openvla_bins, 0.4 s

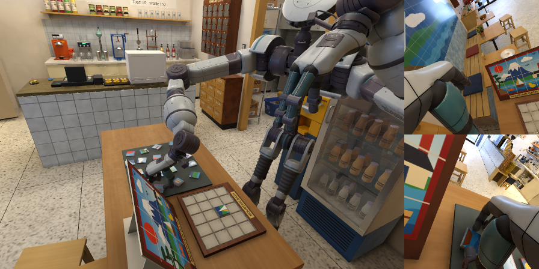R -190 233 907, -6 88 47, -100 -3 -7, 23, tips 25 28 134, 25 86 136, 9 55 79. L 212 -46 452, -5 88 46, 75 -28 60, 119, tips 22 14 152, 30 -130 154, 6 -130 154. Base. Camera 666, 5 -88 -47

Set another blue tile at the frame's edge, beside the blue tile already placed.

127 128 128 128 128 128 15 128 128 128 128 128 128 128 128 128 128 128 128 128 128 128 255 128 128 128 128 128 128 128 128 128 128 128 128
